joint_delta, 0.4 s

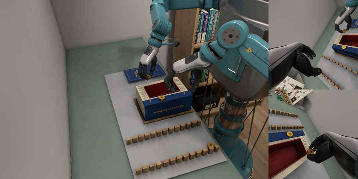R joints 90 33 -91 108 55 -64 55, 504 -57 172, 0 0 -100, 88 47 0, 18, tips 15 30 124, 24 63 125, 6 64 125. L joints 82 57 -54 115 76 -83 28, 482 229 311, 0 0 -100, -90 43 0, 46, tips 15 -16 124, 24 -77 125, 7 -77 125. Torso joints 359. Base. Camera 756 698 748, -18 -75 -64, -96 28 -5

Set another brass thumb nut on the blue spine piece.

R507453486578519524456485t502510497i499495499m500496499 L501500500500501499500499t500500500i500500500m500500500
